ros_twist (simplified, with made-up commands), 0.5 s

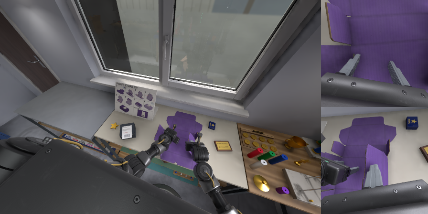R 503 -60 128, 63 15 -76, 28 -96 4, 0. L 526 75 17, 32 -8 -95, -25 -97 0, 75. Base. Camera 119 29 864, 62 24 -74, 36 -93 0

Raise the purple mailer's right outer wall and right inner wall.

right_twist: {linear: {x: 0.000, y: 0.026, z: -0.024}, angular: {x: -0.01, y: 0.01, z: 0.11}}
right_gripper: {position: 0.001}
left_twist: {linear: {x: 0.000, y: 0.000, z: 0.000}, angular: {x: 0.00, y: 0.00, z: 0.00}}
left_gripper: {position: 0.075}
cmd_vel: {linear: {x: 0.000, y: 0.000}, angular: {z: 0.000}}
